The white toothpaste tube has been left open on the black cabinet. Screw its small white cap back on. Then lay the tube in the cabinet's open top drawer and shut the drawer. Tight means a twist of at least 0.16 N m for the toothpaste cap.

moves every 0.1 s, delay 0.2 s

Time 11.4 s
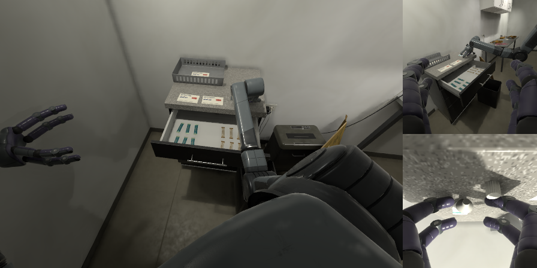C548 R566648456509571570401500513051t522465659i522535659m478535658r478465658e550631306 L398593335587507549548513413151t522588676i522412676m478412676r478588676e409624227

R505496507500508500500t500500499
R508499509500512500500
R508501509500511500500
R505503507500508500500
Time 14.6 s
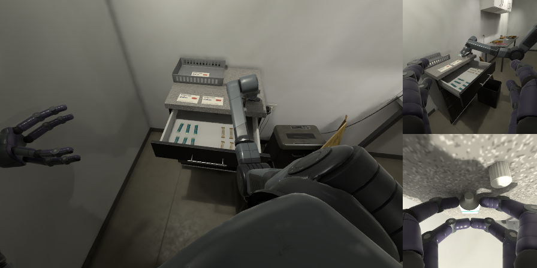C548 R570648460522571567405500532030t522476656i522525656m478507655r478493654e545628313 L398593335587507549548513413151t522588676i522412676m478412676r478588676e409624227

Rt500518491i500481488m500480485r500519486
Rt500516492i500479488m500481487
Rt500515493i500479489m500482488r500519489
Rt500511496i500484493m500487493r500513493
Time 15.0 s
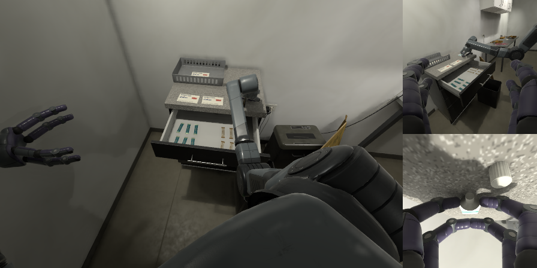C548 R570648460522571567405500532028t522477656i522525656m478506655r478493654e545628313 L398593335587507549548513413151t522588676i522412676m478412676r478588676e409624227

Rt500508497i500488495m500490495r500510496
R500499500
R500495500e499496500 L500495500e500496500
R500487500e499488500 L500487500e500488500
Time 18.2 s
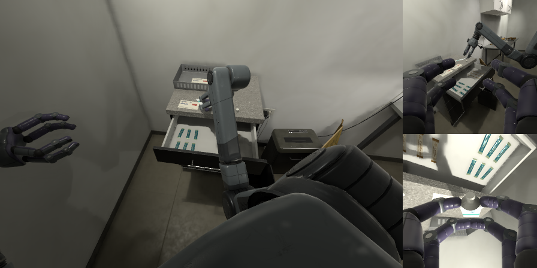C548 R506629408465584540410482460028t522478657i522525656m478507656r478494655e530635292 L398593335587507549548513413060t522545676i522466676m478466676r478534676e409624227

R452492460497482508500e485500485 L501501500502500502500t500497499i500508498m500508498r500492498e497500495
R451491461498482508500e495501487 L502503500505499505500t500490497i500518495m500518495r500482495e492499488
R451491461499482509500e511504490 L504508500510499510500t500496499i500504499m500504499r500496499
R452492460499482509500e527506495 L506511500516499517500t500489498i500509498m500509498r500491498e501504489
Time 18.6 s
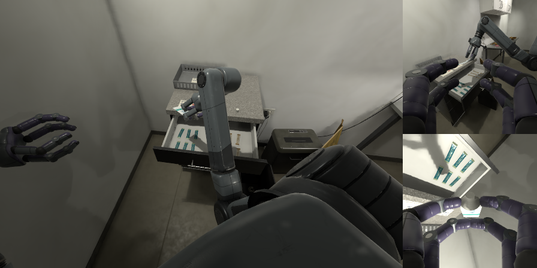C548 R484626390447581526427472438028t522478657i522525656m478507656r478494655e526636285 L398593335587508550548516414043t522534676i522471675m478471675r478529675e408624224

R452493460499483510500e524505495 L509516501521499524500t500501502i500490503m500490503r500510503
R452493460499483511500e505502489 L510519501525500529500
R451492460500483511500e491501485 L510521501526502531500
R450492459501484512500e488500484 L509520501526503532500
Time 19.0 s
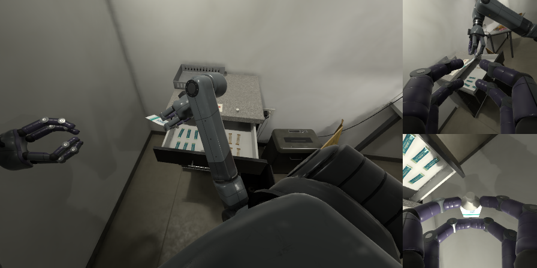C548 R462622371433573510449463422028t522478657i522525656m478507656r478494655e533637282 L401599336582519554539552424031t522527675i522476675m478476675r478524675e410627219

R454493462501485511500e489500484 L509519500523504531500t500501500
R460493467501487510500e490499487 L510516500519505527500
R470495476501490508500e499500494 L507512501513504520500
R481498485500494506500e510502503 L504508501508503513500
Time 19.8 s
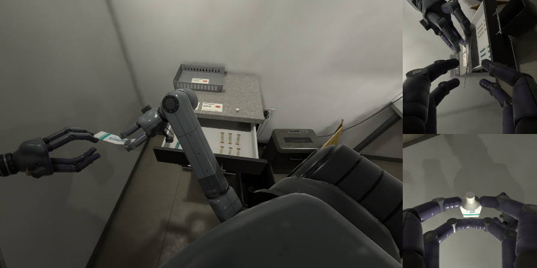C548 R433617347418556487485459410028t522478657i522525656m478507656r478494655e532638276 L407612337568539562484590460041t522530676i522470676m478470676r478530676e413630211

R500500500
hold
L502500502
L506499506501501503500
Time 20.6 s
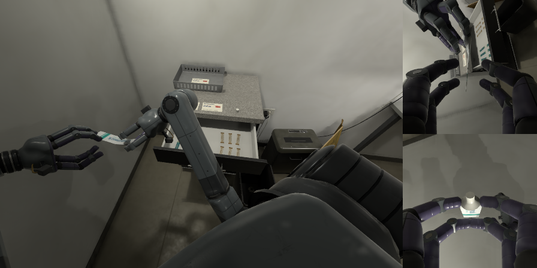C548 R433617348418556487485458410028t522478657i522525656m478507656r478494655e532638276 L410613340567542561477590462041t522530676i522470676m478470676r478530676e413629213

Ri499477488 L514508512500500501500
Ri499477488 L509507508
Ri499477488 L506504505
Ri498477488
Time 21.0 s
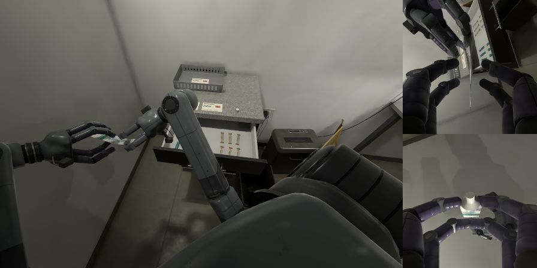C548 R433617348418556487485458410028t522478657i522525656m478507656r478494655e532638276 L417616347567544560474589463041t522530676i522470676m478470676r478530676e414630216

Ri498477488
Ri498477488
Ri498477488
Ri498477488 Lt500494500i500505500m500505500r500495500
Ri498477488
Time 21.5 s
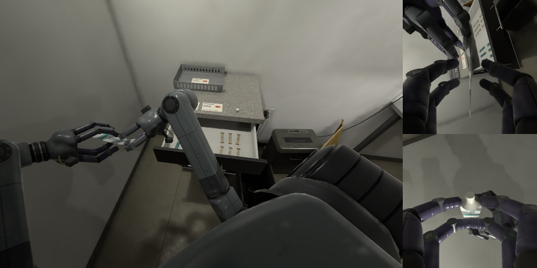C548 R433617348418556487485458410028t522478657i522525656m478507656r478494655e532638276 L418617348566544560474589463041t522530676i522470676m478470676r478530676e415630216

Ri498477488 Lt500494500i500505500m500505500r500495500
Ri498477488 Lt500494500i500505500m500505500r500495500
Ri498477488 Lt500494500i500505500m500505500r500495500
Ri498477488 Lt500494500i500505500m500505500r500495500
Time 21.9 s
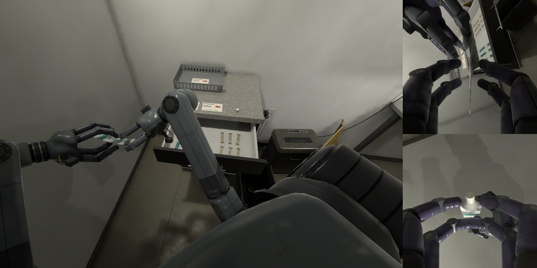C548 R433617348418556487485458410028t522478657i522525656m478507656r478494655e532638276 L418617348566544560474589463029t522523676i522475676m478475676r478525676e415630216

Ri498477488 Lt500494500i500505500m500505500r500495500
Ri498477488 Lt500495500i500505500m500505500r500495500
Ri498477488 Lt500495500i500505500m500505500r500495500
Ri498477488 Lt500494500i500505500m500505500r500495500
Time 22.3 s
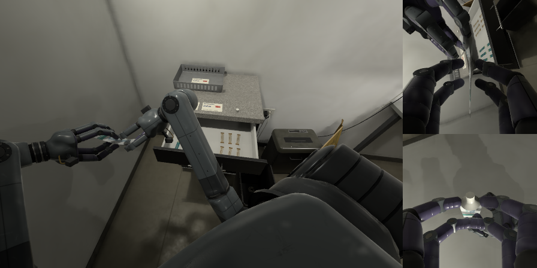C548 R433617348418556487485458410028t522478657i522525656m478507656r478494655e532638276 L418617348566544560474589463015t522516676i522481676m478481676r478519676e415630216

Ri498477488 Lt500494500i500505500m500505500r500495500
Ri498477488 Lt500494500i500505500m500505500r500495500
Ri498477488 Lt500497500i500505500m500505500r500495500
Ri498477488 Lt500500499i500502500m500506500r500495500
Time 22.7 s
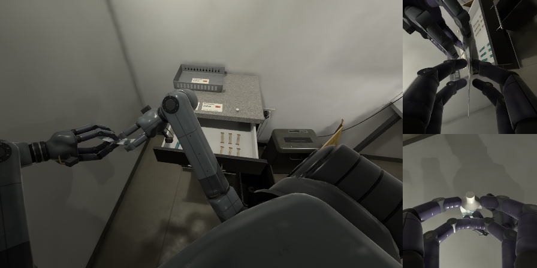C548 R433617348418556487485458410027t522478657i522525656m478507656r478494655e532638276 L418617348566544560474589463004t522509676i522486676m478487676r478513676e414630216

Ri498477488 Li500500499m500501500r500494500
Ri498477488 Lt500493497i500508497m500507497r500494497
Ri498477488 Lt500484493i500520491m500518491r500482491
Ri498477488 Lt500477489i500531484m500530483r500473484
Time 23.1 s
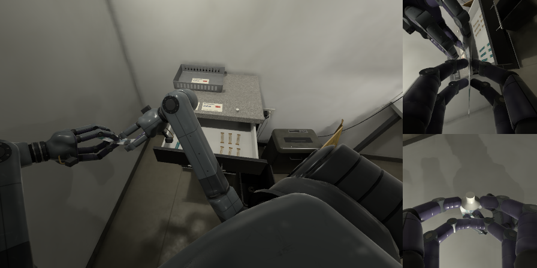C548 R433617348418556487485458410027t522478657i522525656m478507656r478494655e532638276 L418617348566544560474589463003t522510676i522488676m478489677r478509676e414630216

Ri498477488 Lt500476487i500533481m500532481r500470482
Ri498477488 Lt500477488i500532482m500531482r500471483
Ri498477488
Ri498477488
Ri498477488
Ri498477488
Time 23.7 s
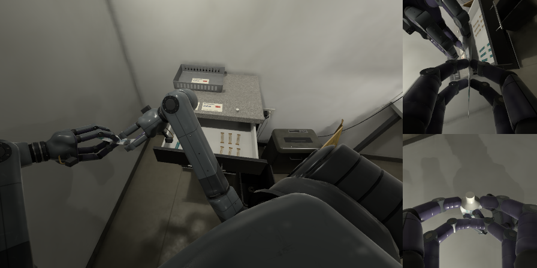C548 R433617348418556487486458410027t522478657i522525656m478507656r478494655e532638276 L418617348567544560474589463000t522508676i522489676m478491675r478507675e414630216

Ri498477488
Rt501511494i498483492m500485491r500514491
Rt500503499i499495499m500495498r500505498
Rt500499500i500501500m500501500r500499500
Rt500498500i500502500m500502500r500498500
Rt500497499i500503500m500503499r500497499
Rt500496499i500504499m500504499r500496499
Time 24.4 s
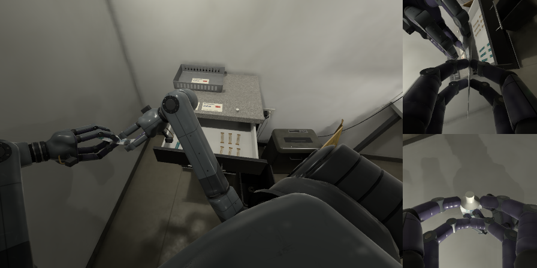C548 R433617348418556487486458410031t522476657i522526656m478509657r478492656e532638276 L418617348566544560474589463000t522507676i522489676m478491675r478507675e414630216

Rt500489501i500512508m500519500r500481500
Ri500511509m500522500r500478500
Rt500496499i500506504
Ri500499496r500490500
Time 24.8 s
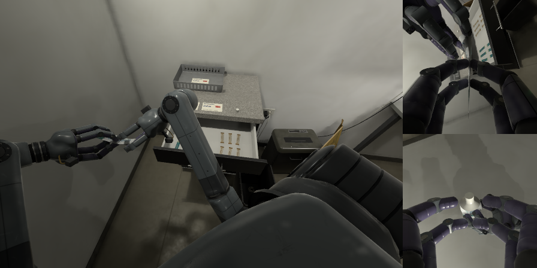C548 R433617348418556487485458410050t522467658i522536662m478523656r478478656e532638276 L418617348566544560474589463000t522507676i522489676m478491675r478507675e414630216

R502499500i500495492
R507496501i500495494
R514491503i500497497
R524487506499500499500
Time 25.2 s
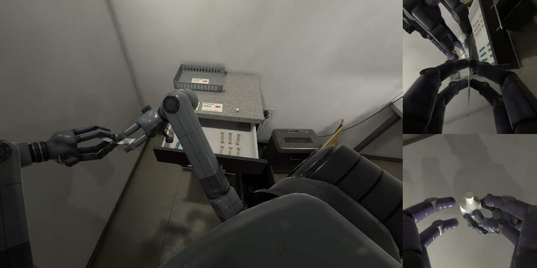C548 R434616348418556488485458410047t522467656i522533657m478532656r478468656e533638276 L418617348566544560474589463000t522507676i522489676m478491675r478507675e415630216

R533486512498502497500e515500518
R537494522495505493500e521498527
R540504531493507490500e515496528
R542509537492508488500e509495527
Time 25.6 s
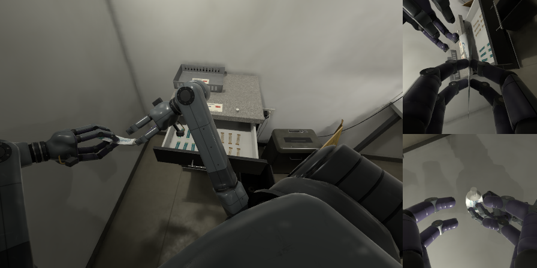C548 R448612354421560489479456413046t522467656i522532656m478532656r478468656e538638284 L418616348566544560474589463000t522507676i522489676m478491675r478507675e415630217

R543511539492510487500e508494528
R544511540492511486500e509493528
R545512540493512486500e510492528
R545512540494513486500e518490528 L500501500499499498500
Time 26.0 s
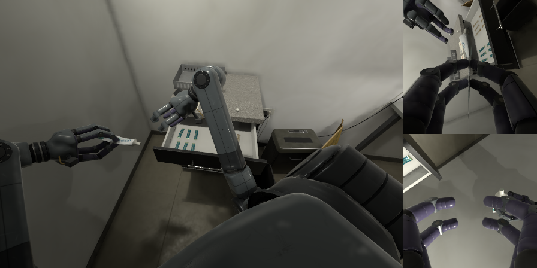C548 R468617371432573491458451423046t522467656i522532656m478532656r478468656e542635296 L418617348566544560474589463000t522507676i522489676m478491675r478507675e415630216

R544512540494513487500e529487529 L499503500498497495500
R544511540494513487500e533485529 L497506499497494489500
R545511540495514487500e531484526 L496509498496492483500
R544511540496514487500e527483523 L495511498494491479500
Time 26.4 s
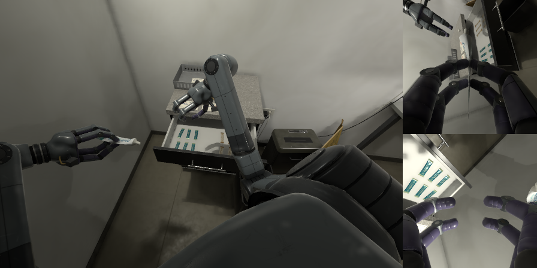C548 R488623389446584495435455439046t522467656i522532656m478532656r478468656e553630308 L417618348567540562484590459000t522507676i522489676m478491675r478507675e417631215

R544512540497514487500 L494513498493491476500
R544512539498515488500 L494515499492491474500
R543512539498515488500 L494515499492492474500
R544512540499515488500 L494514498493494474500
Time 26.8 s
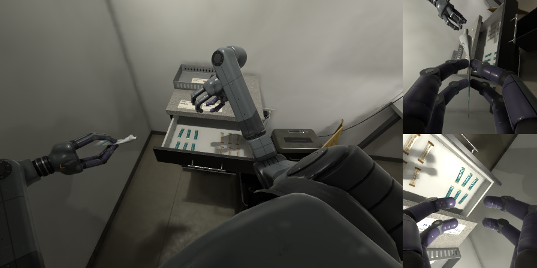C548 R509628407463593500416466458045t522467656i522532656m478532656r478468656e563622318 L415623347569523569522584450000t522507676i522489676m478491675r478507675e426635213

R544513540500516488500 L494514498493495474500
R543513540500516488500e525475518 L495511499494496478500
R543512540501515488500e532468519 L496508499495498484500
R544513539502515488500e520472517 L499503499497499491500
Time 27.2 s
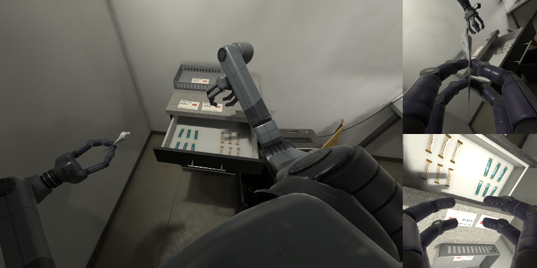C548 R529634425480598504404481481045t522467656i522532656m478532656r478468656e571612327 L412629347568504573555563445000t522507675i522489676m478491675r478507675e433636212

R542515538503515490500 L500501499
R535520532503512492500
R528525526502508494500
R521529519502504496500
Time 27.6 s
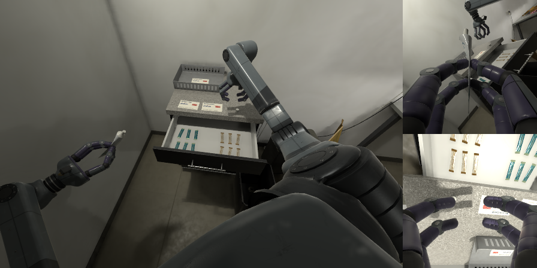C548 R549641442497600507400497502045t522467656i522532656m478532656r478468656e575602335 L412629347568501574560557444000t522507675i522489676m478491675r478507675e434637212

R514531513
R508525508502500499500
R504516504
R500508501
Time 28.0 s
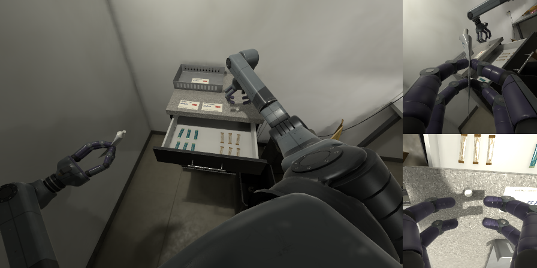C548 R557653448501600508400500507045t522467656i522532656m478532656r478468656e573600337 L412630346568501573560557444000t522507675i522489676m478491675r478507675e433637212

hold
R499500500
hold
Rt500504500i500496500m500497500r500503500
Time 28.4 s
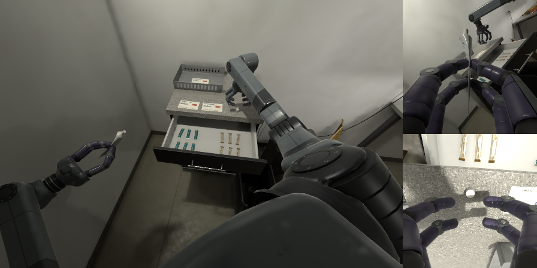C548 R557655449501600509400500506045t522467656i522532656m478532656r478468656e573600336 L412630347568501573560557444000t522507675i522489676m478491675r478507675e433637212

R499507500t500505500i500495500m500495500r500505500 Li500533481
R499515501t500505500i500495500m500495500
R500518501t500503500i500496500m500495500r500504500
R500517500t500502500m500497500
R500514500t500498499i500498499m500498499
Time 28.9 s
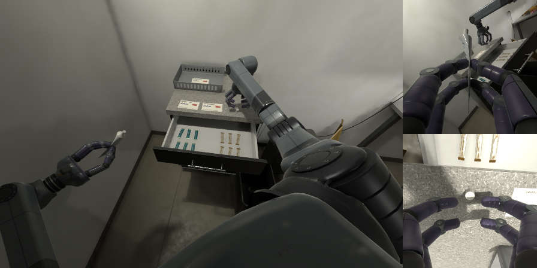C548 R557661449501600509400500506035t522473656i522527656m478527656r478473656e572601336 L412630347568501573560557444000t522507676i522489676m478491675r478507675e434637212

R500509499t500503498i500492497m500493497r500507497
R500504500t500499500i500498500m500498500r500501500
Rt500504499i500495498m500495498r500506498
Rt500500502i500504502m500504502r500497502
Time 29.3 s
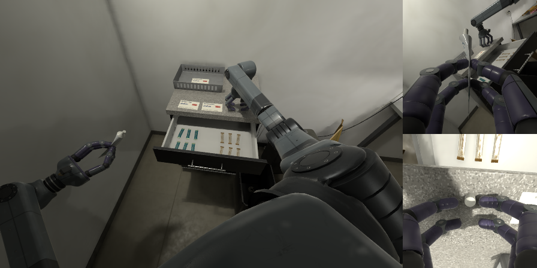C548 R557665449501600509400500506028t522474654i522522654m478522654r478477654e571602336 L412629347568501573560557444000t522507676i522489676m478491675r478507675e434637212

Rt500501501
Rt500502502i500498502m500499502r500501502
Rt500506500m500496500r500504500
Ri500495500m500495500r500505500
Rt500505500i500495500m500495500r500505500
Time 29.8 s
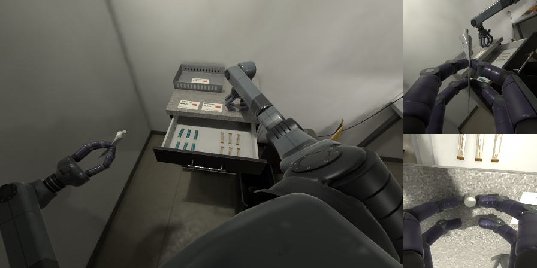C548 R557665449501600509400500506028t522476656i522523656m478524656r478476656e571602336 L412630347568501573560557444000t522507676i522489676m478491675r478507675e433637212

Rt500503500i500495500m500495500r500505500
Ri500495500m500495500r500505500
Rt500503500i500494500m500495500r500505500
Rt500498499i500500499m500495500r500505500
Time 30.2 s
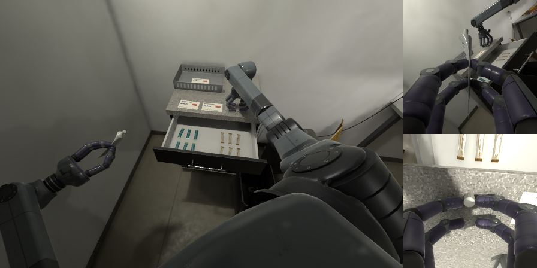C548 R557665449501600509400500506016t522482656i522517656m478517656r478483656e571602336 L412630347568501573560557444000t522507676i522489676m478491675r478507675e434637212

Rt500498499m500495500r500505500
Rm500495500r500505500
Rm500495500r500505500
Rm500495500r500505500
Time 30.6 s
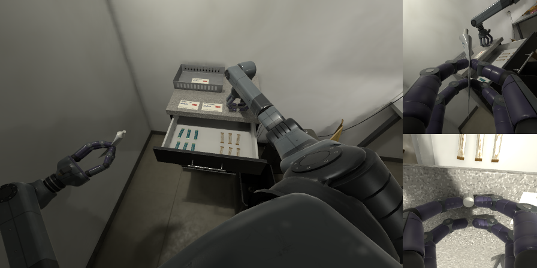C548 R557665449501600509400500506017t522480656i522517656m478512656r478488656e571602336 L412630347568501573560557444000t522507676i522489676m478491675r478507675e434637212

Rt500503500i500497499m500498499r500502499
Rt500507498i500492497m500494496r500506496
Rt500507500i500495500m500497499r500503499
Rt500503499i500497499m500495498r500505498
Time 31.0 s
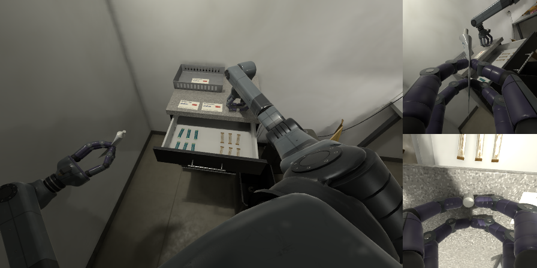C548 R557665449501600509400500506016t522481656i522516656m478508656r478492656e571602336 L412629347568501573560557444000t522507676i522489676m478491675r478507675e434637212

Rt500506497i500492495m500491495r500509495
Rt500508494i500486491m500487491r500513491
Ri500487492m500487492r500513492
Rt500509495i500486493m500486492r500514492
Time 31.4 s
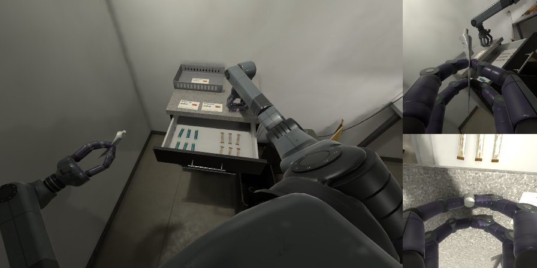C548 R557665449501600509400500506013t522483656i522516656m478507656r478493656e571602336 L412630347568501573560557444000t522507676i522489676m478491675r478507675e434637212

hold
R500496499
R500490499
R499481500
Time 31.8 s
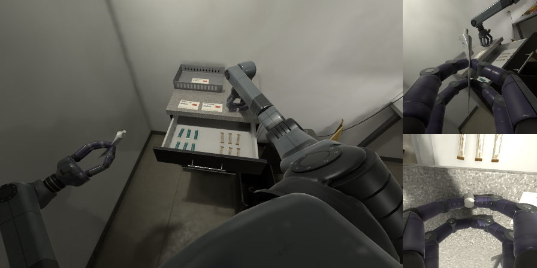C548 R557665449501600509400500506012t522484655i522515655m478507656r478493656e572602336 L412630347568501573560557444000t522507676i522489676m478491675r478507675e434637212

R498474498500499501500
R490471491499493502500
R481472482498485503500
R470474473498477505500
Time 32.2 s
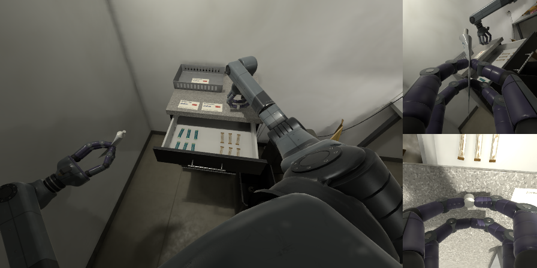C548 R556656448500600509400499504012t522484655i522515655m478507656r478493656e574601335 L412630346568501573560557444000t522507676i522489676m478491675r478507675e434637212

R462476465498471507500
R458477461499469508500
R458477461500469509500
R458478462501468509500e520497490
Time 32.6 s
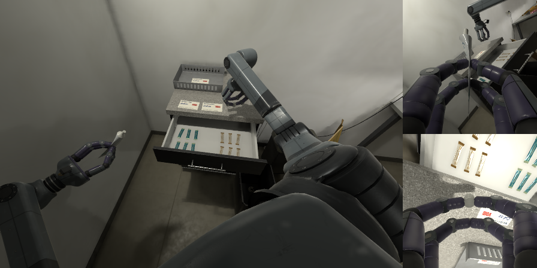C548 R541644435489599506406492467012t522484655i522515655m478507656r478493656e580605330 L412630347568501573560557444000t522507676i522489676m478491675r478507675e433637212

R457478462502468510500e527487493
R458478461503469511500e519492493
R458477461504469511500e513495494
R457477461506469511500e513493496
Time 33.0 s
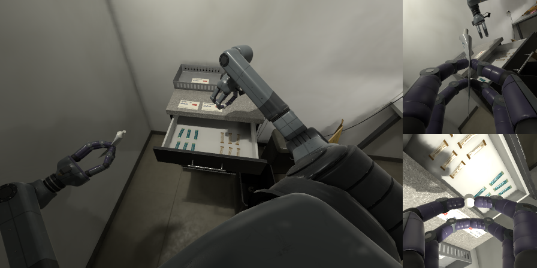C548 R522634418475597502433484427012t522484655i522515655m478507656r478493656e589602325 L412630347568501573560557444000t522507676i522489676m478491675r478507675e433637212

R457478461507469511500e507498496
R457478461508470512500
R457478461508471513500
R457477462510471513500
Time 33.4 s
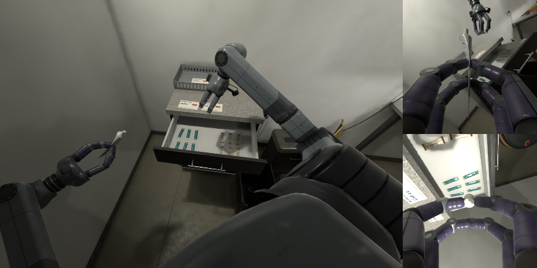C548 R503624401461592496477486404012t522484655i522515655m478507656r478493656e592602323 L412630347568501573560557444000t522507676i522489676m478491675r478507675e434637212

R457477462511472513500
R457477461512473514500
R457477461513473514500
R457478462515474514500e486512499
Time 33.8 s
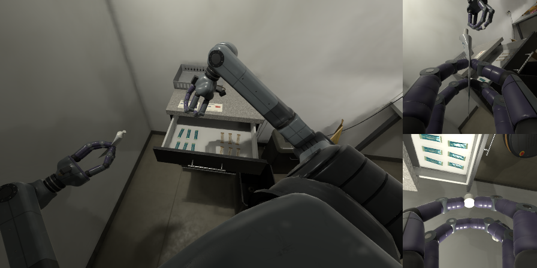C548 R483614384447584491521503402012t522484655i522515655m478507656r478493656e590605322 L412630347568501573560557444000t522507676i522489676m478491675r478507675e434637212

R457478462516475515500e484513499
R457478461516476515500e484511500
R458478462516477515500e483509501
R459481464517479515500e482509501
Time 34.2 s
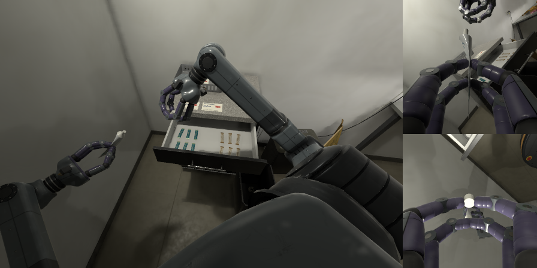C548 R464603366435575486553532422012t522484655i522515655m478507656r478493656e583610323 L412629347568501573560557444000t522507676i522489676m478491675r478507675e434637212

R460485467516481513500e482509501
R465496476511487509500e483508501
R471508486505494506500
R479512494 Lt500478489r500472484
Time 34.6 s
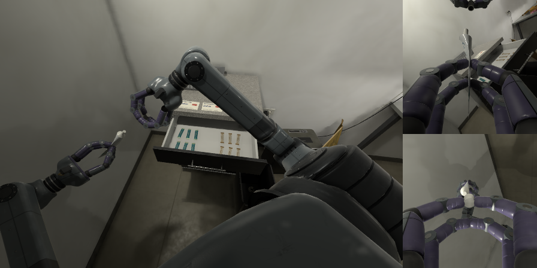C548 R445596351426565482565559452012t522484655i522515655m478507656r478493656e575613324 L412630347568501573560557444000t522507676i522489676m478491675r478507675e434637212

R488510498500500501500
R495506499
hold
hold
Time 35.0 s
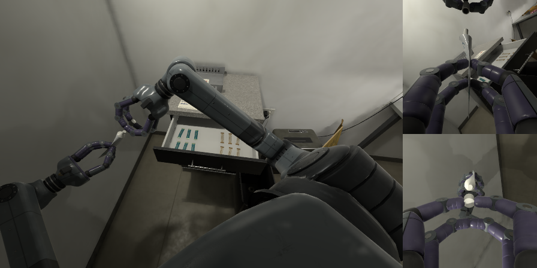C548 R437600348425563481564563456012t522484655i522515655m478507656r478493656e572615324 L412630346568501573560557444000t522507676i522489676m478491675r478507675e434637212

hold
R498502500t501508497i499486492
R496504500
R492508500500501501500
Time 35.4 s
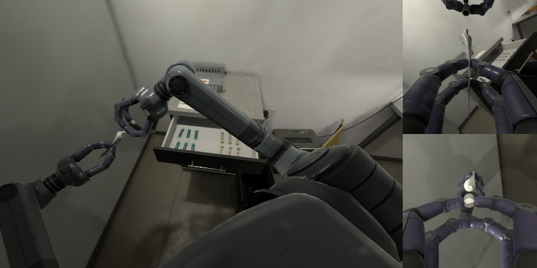C548 R437601348425563481564563456012t522484655i522515655m478507656r478493656e572615324 L412630347568501573560557444000t522507676i522489676m478491675r478507675e434637212

R489511499
R488513498499501501500
R488512499
R490510499500501500500
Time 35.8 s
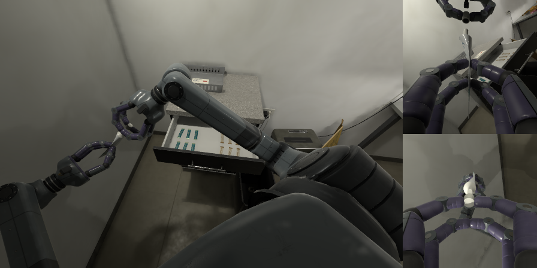C548 R432605348424562482563563454012t523484656i522515655m478507656r478493656e570617323 L412630347568501573560557444000t522507676i522489676m478491675r478507675e434637212

R493507499
R494506499
R494505499
R495504500
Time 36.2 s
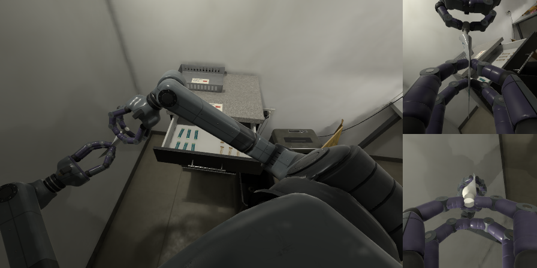C548 R428609347424562482562563454012t523484656i522515655m478507656r478493656e568618322 L412630347568501573560557444000t522507676i522489676m478491675r478507675e434637212

R496503500497503500500
R495500502483515498500e491510492
R494497504469528496500e485515486 Li501534480
R494497506463533495500e483516484
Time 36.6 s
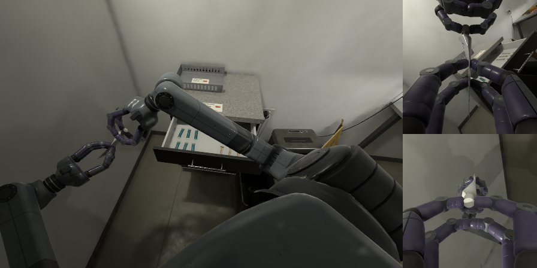C548 R426610348423561483558557441012t523484656i522515655m478507656r478493656e566619321 L411630346568501574560557444000t522507676i522489676m478491675r478508675e433637212

R495498508461534495500e482515483
R496500509460535495500e481515482
R498501509461535495500e480514481
R499503509461535495500e478514480
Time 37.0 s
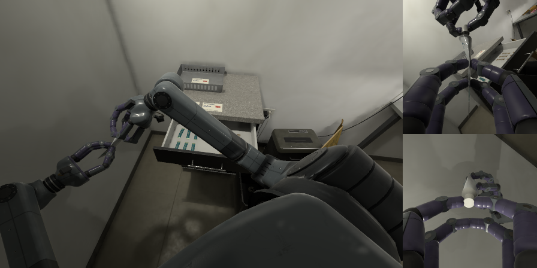C548 R425608352420559489517504402012t523484656i522515655m478507656r478493656e558626314 L412630346568501574560557444000t522507676i522489676m478491675r478508675e434637212

R500504509460536495500e476513479
R501506508459537494500e475512479
R503508507459537494500t499509495i500487494e473510478
R504509505459536494500e472509477
